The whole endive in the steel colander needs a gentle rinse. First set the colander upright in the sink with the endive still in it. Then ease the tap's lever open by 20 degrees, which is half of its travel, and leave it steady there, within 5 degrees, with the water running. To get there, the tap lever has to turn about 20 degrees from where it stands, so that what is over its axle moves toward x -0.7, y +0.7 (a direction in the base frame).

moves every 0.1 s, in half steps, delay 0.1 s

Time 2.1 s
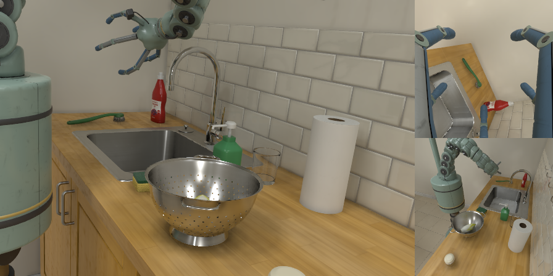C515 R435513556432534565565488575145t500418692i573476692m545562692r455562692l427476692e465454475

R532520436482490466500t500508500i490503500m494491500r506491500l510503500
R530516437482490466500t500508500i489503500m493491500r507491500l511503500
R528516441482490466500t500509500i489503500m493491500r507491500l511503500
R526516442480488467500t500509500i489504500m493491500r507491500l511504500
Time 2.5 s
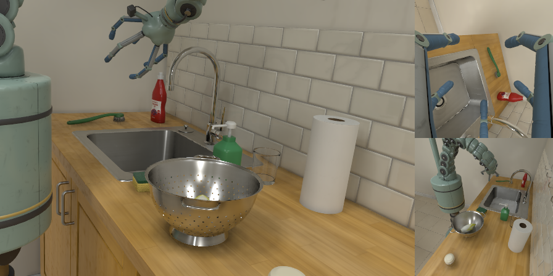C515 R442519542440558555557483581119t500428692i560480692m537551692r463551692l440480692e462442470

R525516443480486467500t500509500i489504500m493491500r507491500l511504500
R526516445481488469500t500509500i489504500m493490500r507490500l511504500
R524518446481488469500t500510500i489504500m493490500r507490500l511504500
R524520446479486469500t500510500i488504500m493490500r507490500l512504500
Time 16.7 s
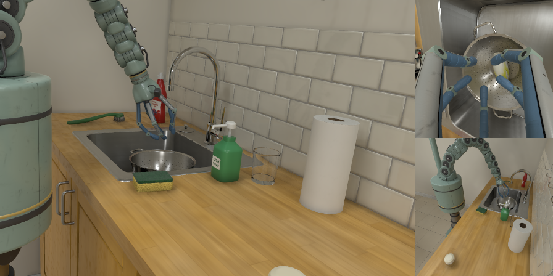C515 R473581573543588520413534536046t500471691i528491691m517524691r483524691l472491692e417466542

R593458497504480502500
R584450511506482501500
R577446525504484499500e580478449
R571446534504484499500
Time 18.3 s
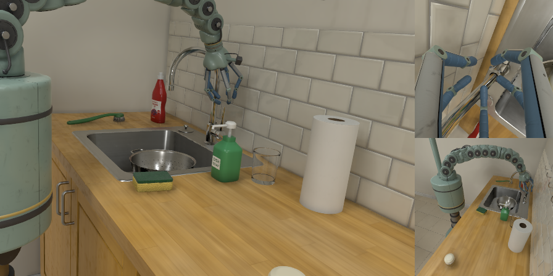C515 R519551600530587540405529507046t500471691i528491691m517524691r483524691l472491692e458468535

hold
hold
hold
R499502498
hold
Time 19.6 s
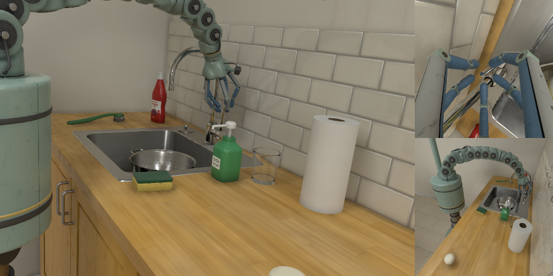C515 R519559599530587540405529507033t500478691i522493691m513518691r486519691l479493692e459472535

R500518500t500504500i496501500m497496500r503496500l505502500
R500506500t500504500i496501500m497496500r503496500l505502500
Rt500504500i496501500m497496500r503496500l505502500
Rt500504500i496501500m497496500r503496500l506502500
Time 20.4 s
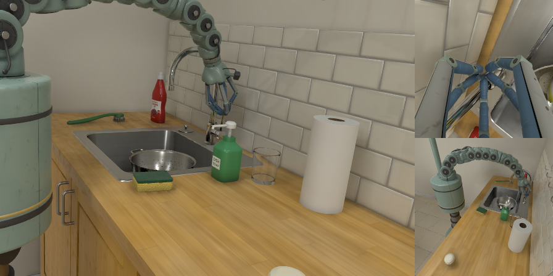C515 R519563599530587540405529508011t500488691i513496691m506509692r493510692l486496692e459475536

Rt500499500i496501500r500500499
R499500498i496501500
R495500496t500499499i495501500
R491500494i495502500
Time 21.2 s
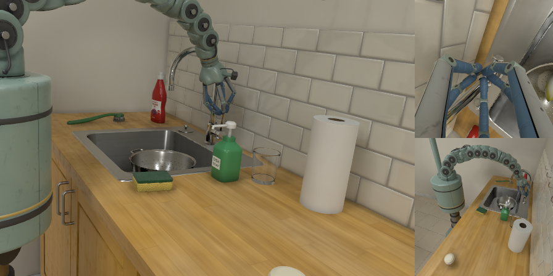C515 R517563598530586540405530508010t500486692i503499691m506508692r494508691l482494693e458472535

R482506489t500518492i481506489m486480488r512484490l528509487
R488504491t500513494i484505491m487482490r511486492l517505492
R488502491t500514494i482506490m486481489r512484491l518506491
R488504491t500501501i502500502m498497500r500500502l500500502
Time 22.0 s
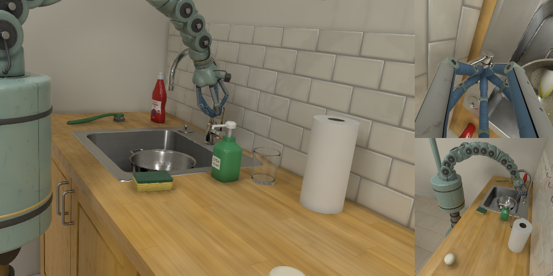C515 R511564595530587540405530508006t500490692i502499691m506508693r495507692l491497692e456468532

Rt500507499r504495499l507502499
Rt500508496i495502498m493490495r505493496l508503496
Rt500509496i494502498m492489495r506492496l509503496
Rt500500498i504499500m498497497r500500498l500500498
R499496498t500483499i522493501m509513498r490514499l483495499
R495484496t500472499i534489501m517523498r483524499l473491499
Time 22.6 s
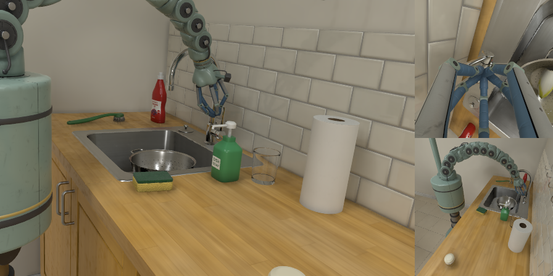C515 R511564594530587540405529508005t500491693i502499691m505507693r495507693l492497693e456468532

R490468493t500475499i530490501m516522499r484522500l474492500
R485450486
R482436476
R483436458t500499500
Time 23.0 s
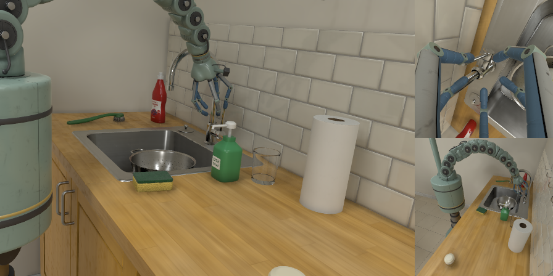C515 R510558593530586540405530508062t500462691i535488692m522530691r478530692l464488692e454462530

R486444442
R488452431
R490454430
R490460430
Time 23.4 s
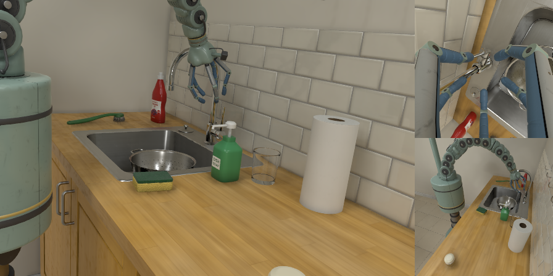C515 R506546582531586541405530508064t500462691i537488692m523531691r478531692l463488692e452448519

R491466432
R494474446
R497484462
R498492481
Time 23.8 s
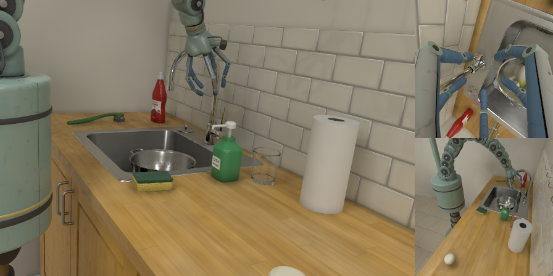C515 R504538568530586541405530508064t500462691i537488692m523531691r478531692l463488692e451439507

hold
hold
hold
hold
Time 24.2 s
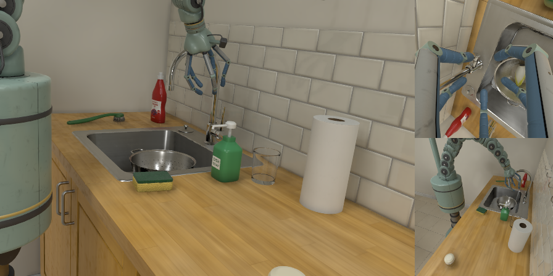C515 R504537566530587540405529508064t500462691i537488692m523531691r478531692l463488692e451438504

hold
R501498502
hold
hold
hold
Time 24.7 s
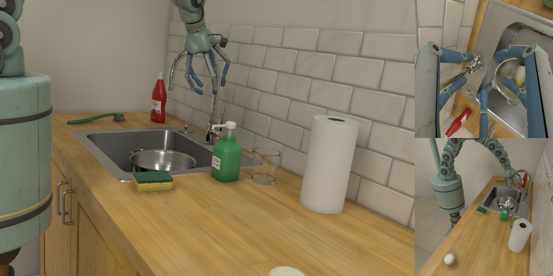C515 R504537566530587540405529507064t500462691i537488692m523531691r478531692l463488692e451438505

hold
Re497498510
hold
Re492496513
hold
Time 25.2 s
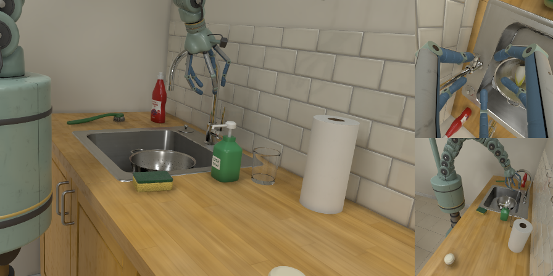C515 R504537566530587540405529508064t500462691i537488692m523531691r478531692l463488692e450438506

Re491498512
hold
Re491500512
hold
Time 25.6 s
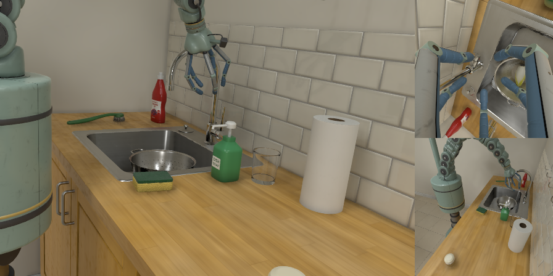C515 R504537566530587540405529508064t500462691i537488692m523531691r478531692l463488692e448437508

Re490500513
hold
Re488504511
hold
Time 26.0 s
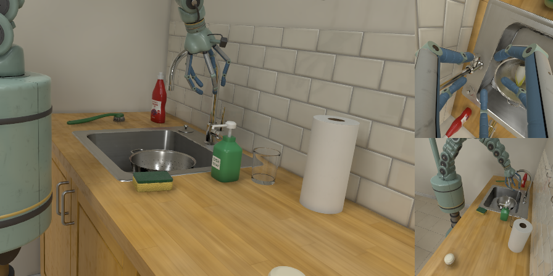C515 R504537566530587540405530507064t500462691i537488692m523531691r478531692l463488692e446437510

Re488506511
Re487508512
hold
Re489510508
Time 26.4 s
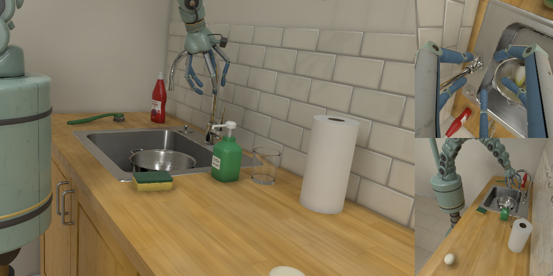C515 R504537566530587540405530507064t500462691i537488692m523531691r478531692l463488692e444438513

Re484512509
Re486516508
Re488516507
R502502503500498500500t500504500i496501500m498497500r503496500l504501500
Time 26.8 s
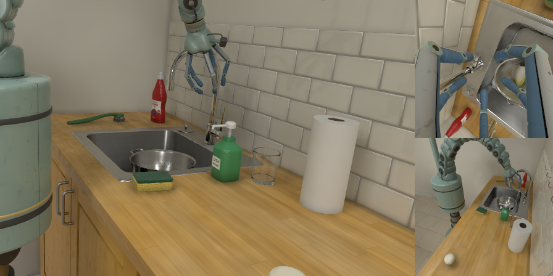C515 R504537566530587540405530507064t500462691i537488692m523531691r478531692l463488692e441441515

R512504519502492499500t500505500i495502500m495493500r503495500l505502500
R518510537503486498500t500505500i495502500m497496500r503495500l505502500
R526516548502476496500t500505500i495502500m497496500r503496500l505502500
R530518555501468492500t500502500i497501499r502497499l503501499e556556488
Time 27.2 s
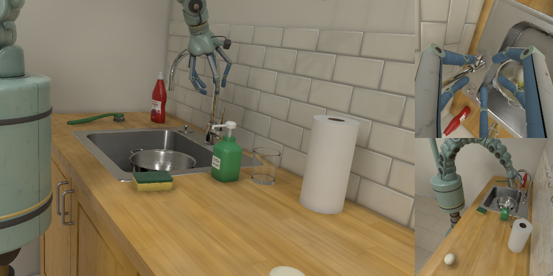C515 R507539571528586542405531501052t500467691i532490692m519526691r481526692l468490692e443444515

R532522559503464490500t500507498i490503497m494492498r506491497l510503497e569570478
R528522559506462491500t500502500i498501500m499499500r501499500l502501500e575574470
R529516561507464492500t500505499i494502499m497495499r504495499l506502499e582574475
R530514560507464492500t500498501i503499501m502503501r497504501l497499501
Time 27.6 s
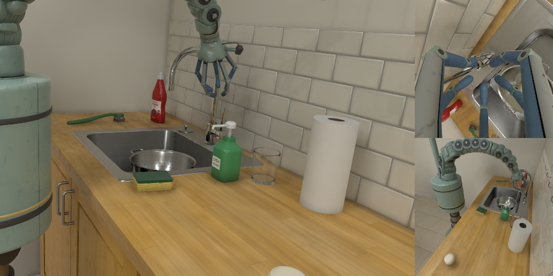C515 R512543584522585549410537477041t500472691i525492690m516522690r485521691l474492690e457457512

R536516561506466491500i503499501r498503501
R534526562504470492500l496499501
R528532547504482495500
R516536528e518572517
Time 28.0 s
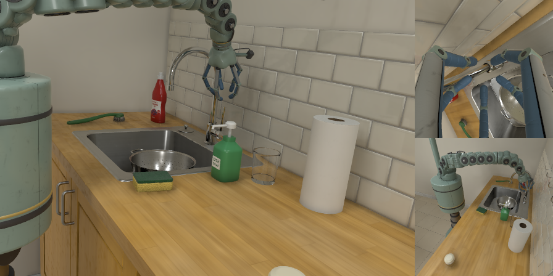C515 R518547597514583555419541458045t500471691i528491691m517524691r483523692l472491691e472474514

R506522511e506544505
hold
R500504500
hold
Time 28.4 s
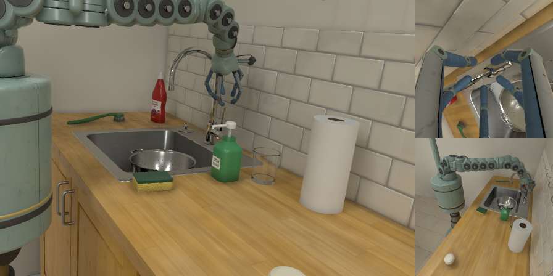C515 R519551599514582555420542458046t500471691i528491691m517524691r483524692l472491691e474484516

hold
R500500500
R500500500t500502500i498501500m499499500r502498500l501500500
R500514500t500504500i495502500m498497500r503496500l504501500e503516498
R500530500t500504500r503496500
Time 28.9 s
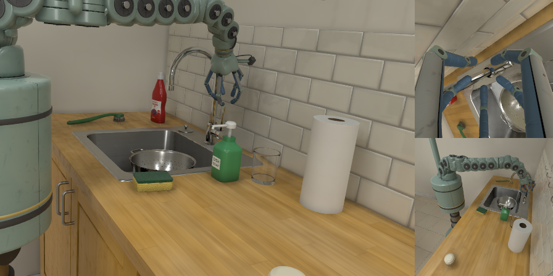C515 R519551599514582556420542458045t500471691i528491691m517524691r483523692l472491691e474484516

R500540500t500504500i495502500m498497500r503496500l504501500
R501540502t500504500i495502500m498497500r503496500l504501500
R501540502t500504500i495502500m498497500r503496500l504501500
R500536500t500504500i495502500m498497500r503496500l504501500
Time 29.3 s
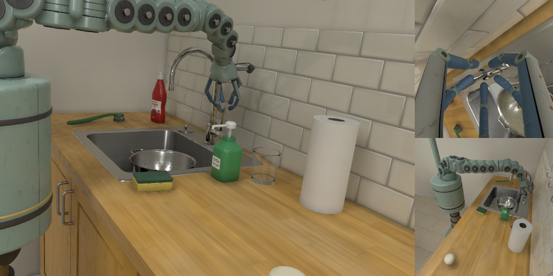C515 R519558599514582556420542458034t500477691i521493691m514520691r487518692l477493691e475489516

R499524498t500504500i495502500m498497500r503496500l504501500
Rt500504500i495502500m498497500r503496500l504501500
R500502500t500504500i495502500m498497500r503496500l504501500
Rt500504500i495502500m498497500r503496500l504501500
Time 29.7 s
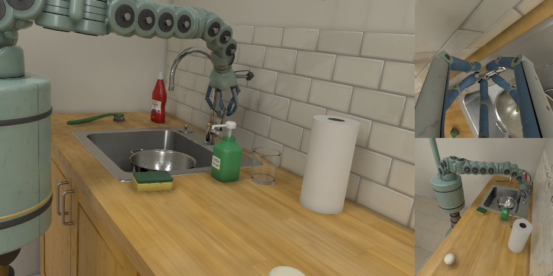C515 R519563599514582556420542458023t500482691i515495691m512516691r491513692l482494691e475493516

Rt500504500i495502500m498497500r503496500l504501500
Rt500504501i495502500m498497501r503495500l504501501
Rt500504500i495502500m498497500r501499499l504501500
Rt500500499i499500500m497496500l501500500
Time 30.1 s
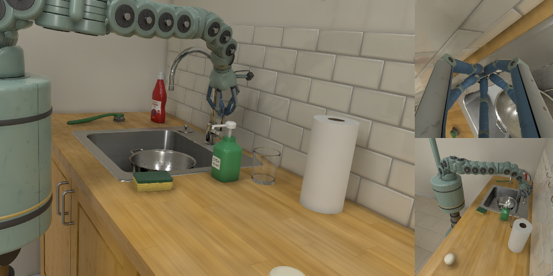C515 R519563599514582556420542458014t500487692i509497692m509513691r493509692l486495692e475493516

Rt500499499i500500499m497496500l500500499
Rm497496500
Rm497496500
Rt500510496i484505493m491488493r509488493l516505493
Rt500523489i467511482m481474482r519473483l533511483
R500500500t500524489i466511481m480473481r520473483l534511482
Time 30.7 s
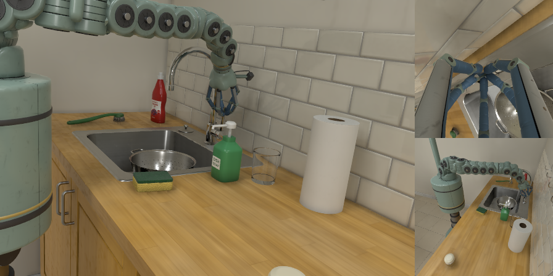C515 R519563599514582556420542458009t500487691i508497691m506508692r494508691l487496691e475493516

R496498498t500523489m480473482l535511482
R492498496i467511481r519473483l536512481
R487498492t500526487i465511479m479471480r521471481l538512478
R484500492t500529485i461513476m477468477r523468478l542514475
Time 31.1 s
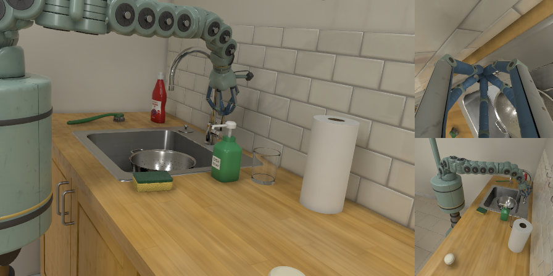C515 R519563599514582555420542458005t500489690i506498690m504506690r495507690l487496691e474492516

R483500491t500532483i457514472m474465473r525465475l546515471e493500480
R483502491e492506483
R482502489500498500500e492510483
R483502491
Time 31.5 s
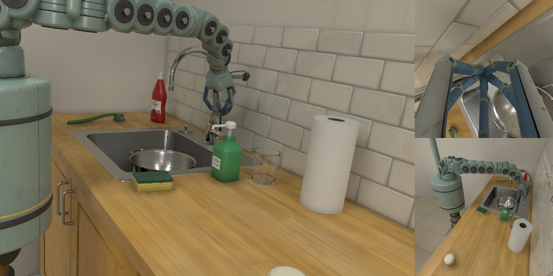C515 R516564597514582555420542458003t500489690i506498690m503505690r496506690l488496691e473491513

R483504491
R484504492
R484504492
R488504494
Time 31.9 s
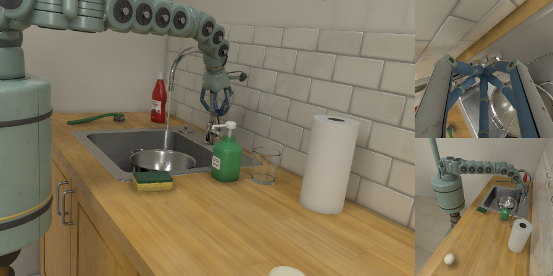C515 R514564595515582555420543458003t500490690i506498690m503504689r496506690l488496691e471491510

Rt500531483i457513472r524465474l547515470
hold
hold
hold
